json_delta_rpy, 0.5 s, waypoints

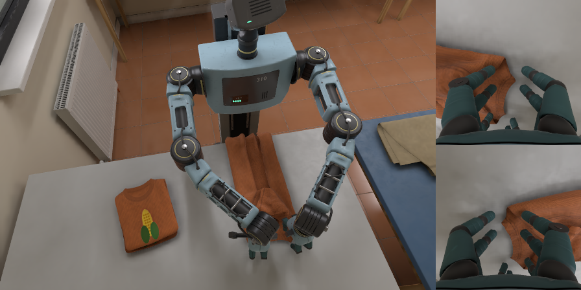R 585 -68 832, -5 0 -100, -98 17 5, 41, tips 19 -29 131, 19 29 131, -19 29 131, -19 -29 131. L 584 63 832, -5 0 -100, 98 17 -5, 41, tips 18 29 131, 19 -29 131, -19 -29 131, -19 29 131. Base. Camera 760 -166 1753, -53 2 -84, 14 99 -6

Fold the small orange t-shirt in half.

{"right": {"position": {"x": -0.2, "y": 0.0, "z": -17.2}, "rotation": {"roll": 0.1, "pitch": 0.0, "yaw": -0.4}, "thumb": {"thumb_x": 0.0, "thumb_y": 0.2, "thumb_z": 0.1}, "index": {"index_x": 0.0, "index_y": 0.9, "index_z": 0.4}, "middle": {"middle_x": 0.0, "middle_y": 0.3, "middle_z": -0.5}, "ring": {"ring_x": 0.0, "ring_y": 0.7, "ring_z": -0.2}}, "left": {"position": {"x": -0.1, "y": -0.5, "z": -16.2}, "rotation": {"roll": 0.0, "pitch": 0.0, "yaw": 0.1}, "thumb": {"thumb_x": 0.0, "thumb_y": 0.2, "thumb_z": 0.0}, "index": {"index_x": 0.0, "index_y": -0.3, "index_z": 0.0}, "middle": {"middle_x": 0.0, "middle_y": -0.3, "middle_z": 0.0}, "ring": {"ring_x": 0.0, "ring_y": 0.3, "ring_z": 0.0}}, "base": {"forward": -0.1, "left": 0.0, "turn_left": 0.0}}
